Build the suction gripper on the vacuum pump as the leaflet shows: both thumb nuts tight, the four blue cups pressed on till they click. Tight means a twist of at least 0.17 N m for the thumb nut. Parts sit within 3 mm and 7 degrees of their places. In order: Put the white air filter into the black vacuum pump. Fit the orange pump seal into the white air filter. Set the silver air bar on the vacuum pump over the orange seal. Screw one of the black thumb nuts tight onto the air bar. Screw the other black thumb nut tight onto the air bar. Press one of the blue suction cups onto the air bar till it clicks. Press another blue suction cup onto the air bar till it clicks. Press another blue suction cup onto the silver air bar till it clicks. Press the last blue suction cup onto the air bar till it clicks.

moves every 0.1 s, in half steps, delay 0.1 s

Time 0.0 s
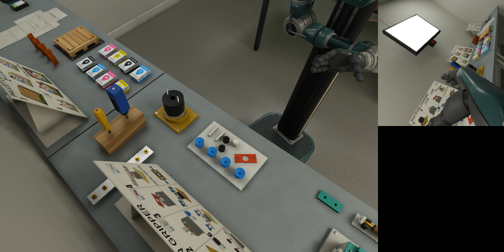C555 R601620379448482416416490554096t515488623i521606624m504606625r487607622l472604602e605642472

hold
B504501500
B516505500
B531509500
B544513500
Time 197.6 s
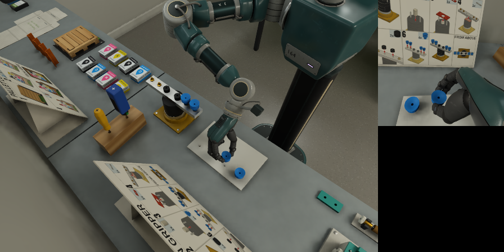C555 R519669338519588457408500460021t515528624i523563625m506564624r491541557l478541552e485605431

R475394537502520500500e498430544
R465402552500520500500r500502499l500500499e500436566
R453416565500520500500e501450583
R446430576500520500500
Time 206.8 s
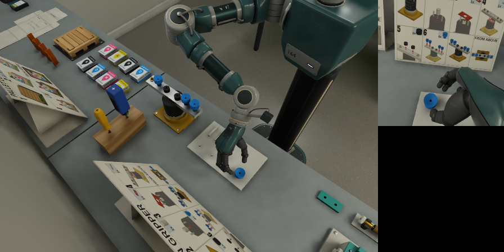C555 R528674330527588461416501446046t515516624i524577626m506578626r490540566l479539560e486608424

R516534486
R511524489
R507512493
hold
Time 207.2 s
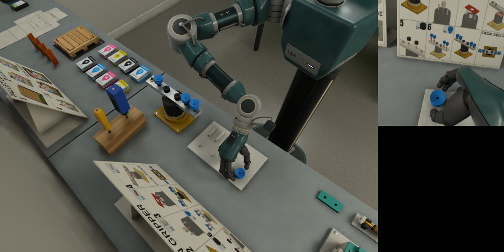C555 R531681327526588460416500445046t515516624i524577626m506578626r490540566l479539560e488613420

hold
hold
Rt500505501i500495500m500494500
hold
Rt500505500i500494500m500494500
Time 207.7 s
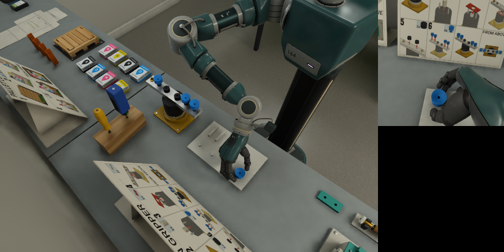C555 R531681327526588460416500445041t515518625i524575626m506575626r490540566l479539560e488614419

Rt500505500i500494500m500494500
Rt500505500i500494500m500494500
Rt500505500i500494500m500494500
Rt500502500i500494500m500494500
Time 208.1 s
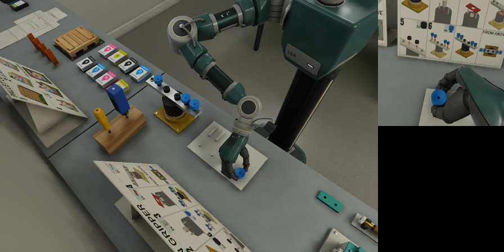C555 R531681327526588460416500445029t515524625i524568626m506568626r490540566l479539560e488614419

Rt500506498i500497499m500497498
Rt501519495i499492497m500492496r500500498l500501498
Rt503530490i498488496m500488494r500500497l501500497
Rt503532488i498486495m500486494l501501497
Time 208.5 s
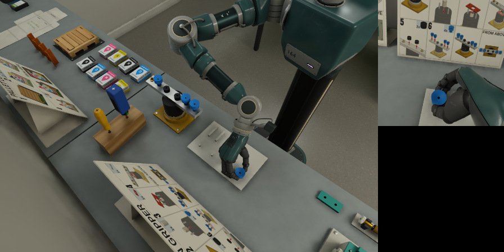C555 R531681327526588460416500445024t515526624i524565625m506566625r490541565l478539558e488614420

Rt503530489i498485495m499485494r500500497l501501497
Ri498484495m499484494r500500497
R502496500t503527490l500500498
R502488500r500500497l500500498
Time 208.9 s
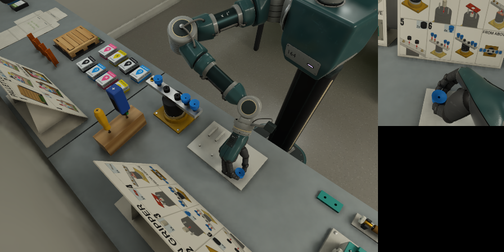C555 R531681327526588460416500445020t515529624i524564625m506564625r490541561l479540555e488614419

R502474500e498474500
R502450502500502500500t503528489i498486495r500501497l500501498
R499418504500506500500
R490398515502510500500
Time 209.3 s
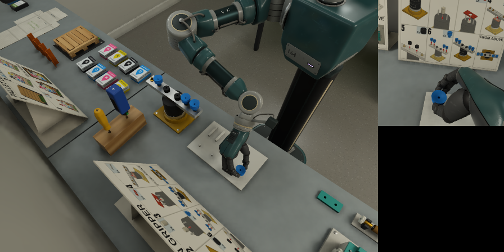C555 R531674327526588460416500446020t515528624i524564625m506564625r490541558l479541553e488610420

R480390528502510500500r499501499l500501499
R468398542500510500500
R455408555500510500500
R445422568500510500500r500501499l500500499
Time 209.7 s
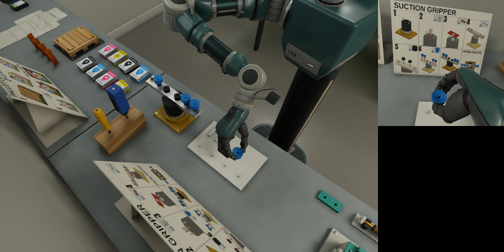C555 R525653334523588458412500453020t515529624i524564625m506564625r490542557l478542551e486596427

R438434575500510500500e496456608
R435446580500512500500
R431456584502512500500
R429466586502510500500
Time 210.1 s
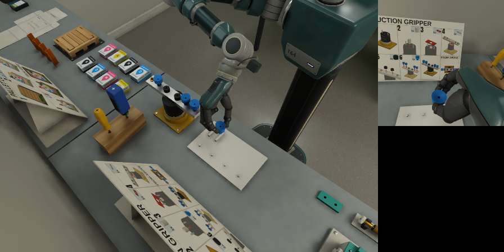C555 R512641349520588456408500460020t515529624i524564625m506564625r490543556l478542551e485587448

R426474587500510500500
R428482590500510500500
R426486591500512502500e539522624
R426492589500512502500e546524617
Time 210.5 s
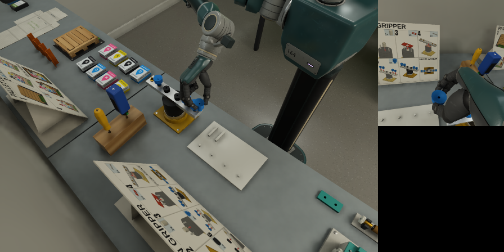C555 R497636367516588455406500467020t515529624i524564625m506564625r490543556l478542551e489589474

R426494589500510500500e553530608
R426496591502510500500e556536598
R424498591502512500500e557534588
R424500591500512500500
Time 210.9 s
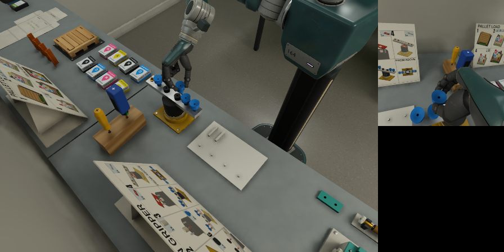C555 R482635386513588454404500474020t515529624i524564625m506564625r490543556l478542551e499595496

R426502589500512500500
R426506591500512502500
R426508589500512502500
R428518588500510502500
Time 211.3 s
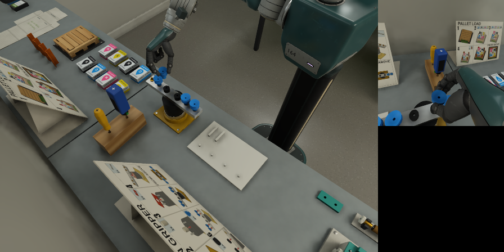C555 R466636405509588453402500482020t515529624i524564625m506564625r490543556l478542551e511601510

R433528582500510500500
R447534564500510500500
R471536537
R490526513502504502500
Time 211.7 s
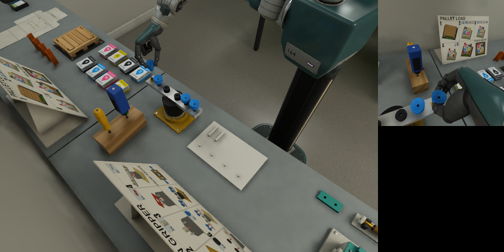C555 R454642420506588452401500488020t515529624i524564625m506564625r490543556l478542551e519605516

R499514504
hold
hold
hold
R504498497
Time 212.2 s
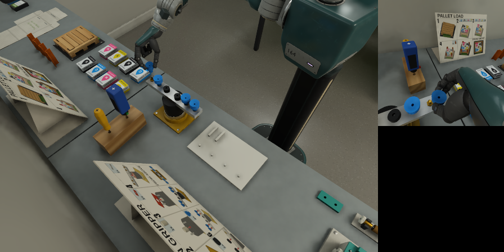C555 R453645421505588453401500489020t515529624i524564625m506564625r490543556l478542551e520606517

R505500493
R504502488
R504504486
R504502486
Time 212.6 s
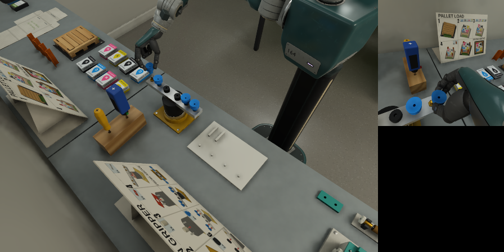C555 R453645419505588453401500489020t515528624i524564625m506564625r490543556l478542551e519605517

R505502489
R505502489500500502500
R505502489
R505504489
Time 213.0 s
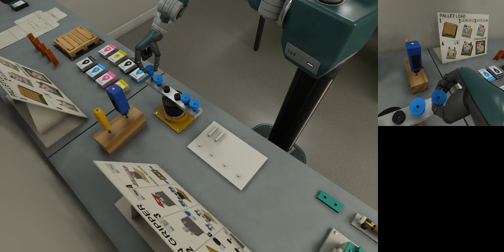C555 R453646417504588453401499489022t515527624i524564625m506565625r490543556l478542551e517605515

R503506490
R503508494
R502510496
R504512499
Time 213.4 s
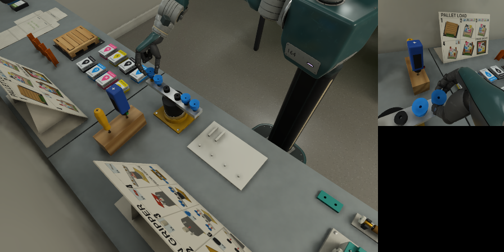C555 R454647416504588453401499489024t516526624i524565625m506565626r490543556l478542551e516605515

R504512499
R504512501
R504516501502500500500
R504514499
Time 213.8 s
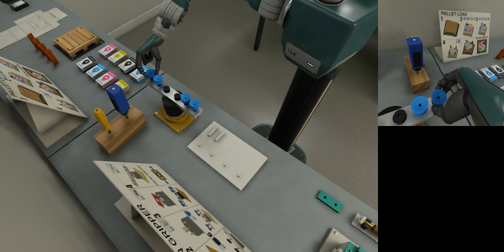C555 R454650416504588453401499489024t516526624i524565625m506565626r490543556l478542551e516605515

R504512499
R504516499
R504522499
R504526499
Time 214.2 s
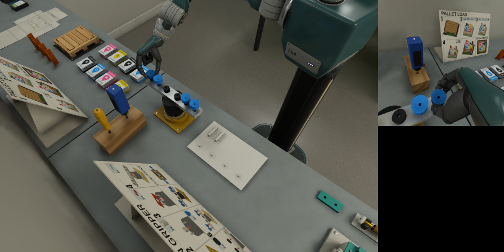C555 R454650416503588453401498489024t516526624i525565625m506565625r490543556l478542551e516605514

R504530501
R502498498500500498500
hold
hold
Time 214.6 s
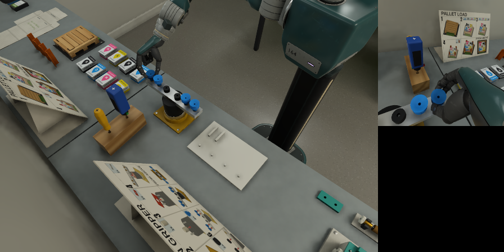C555 R454650416504588452401498489024t517526624i525566625m506565625r490543556l478542551e516605515

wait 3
R504500499t501520495i498491498m500491497
R504498499t500503500i500498500m500498500
Rt500499500i500501500m500501500
R504496499t500499500i500501500m500501500
R504494499t500499499i500502499m500502499
R504490499502500500500t500498500i500502500m500502500
